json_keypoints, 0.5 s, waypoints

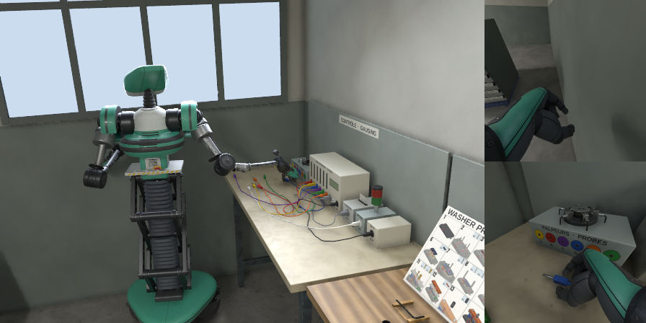R 157 -734 15, 56 17 -81, 30 -95 0, 14, tips 15 27 124, 15 68 125, 6 43 74, -10 41 66, -22 40 59. L 282 364 100, 57 15 -81, 27 -96 2, 13, tips 15 -27 125, 15 -66 125, 6 -43 74, -10 -40 66, -22 -39 60. Base. Camera -2094 -369 850, 95 -4 -30, -6 -100 -5
{"right": {"points": [89.8, -754.6, 112.2, 151.5, -717.5, 14.8, 161.6, -749.9, 14.7], "thumb": [14.8, 26.5, 124.1], "index": [15.0, 67.6, 125.5], "middle": [6.5, 43.2, 73.9], "ring": [-9.9, 40.6, 66.4], "little": [-21.5, 39.6, 59.2]}, "left": {"points": [212.7, 346.9, 196.5, 285.9, 348.8, 100.1, 277.1, 380.2, 99.6], "thumb": [14.8, -27.3, 124.8], "index": [15.1, -66.5, 125.4], "middle": [6.5, -43.4, 74.0], "ring": [-10.0, -40.4, 65.7], "little": [-21.6, -39.2, 59.6]}, "base": [0.0, 0.0, 0.000]}

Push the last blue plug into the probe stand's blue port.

{"right": {"points": [89.8, -754.7, 112.2, 153.0, -722.5, 14.7, 160.0, -745.2, 14.7], "thumb": [15.0, 32.8, 124.2], "index": [15.7, 58.4, 125.6], "middle": [6.4, 43.2, 74.0], "ring": [-9.9, 40.6, 66.5], "little": [-21.3, 39.5, 58.6]}, "left": {"points": [212.8, 346.8, 196.6, 286.0, 348.6, 100.2, 277.2, 380.1, 99.6], "thumb": [15.0, -27.3, 124.3], "index": [15.0, -66.4, 125.4], "middle": [6.4, -43.4, 74.1], "ring": [-10.0, -40.4, 65.4], "little": [-21.3, -39.2, 59.3]}}
